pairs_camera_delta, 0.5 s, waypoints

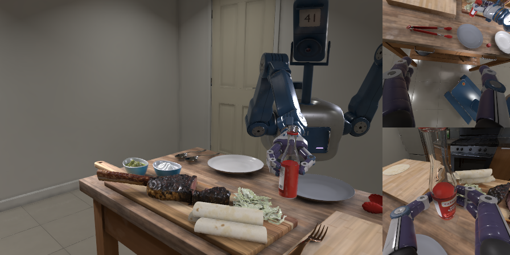R 247 105 806, -29 51 -81, -95 -5 31, 38, tips 0 -31 145, 12 24 146, -12 25 146. L 719 -67 945, -54 81 -22, -70 -29 65, 126, tips 0 75 145, 12 -74 147, -12 -74 147. Camera 384, 0 -98 -21

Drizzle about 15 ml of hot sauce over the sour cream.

R: position x=-83 y=-27 z=+73 rotation rx=+7.0 ry=+19.7 rz=+4.3 grip=-14 thumb thumb_x=+0 thumb_y=+22 thumb_z=-7 index index_x=+0 index_y=-17 index_z=-5 middle middle_x=+0 middle_y=-18 middle_z=-6 | L: position x=+0 y=+0 z=+0 rotation rx=-0.1 ry=-0.1 rz=+0.0
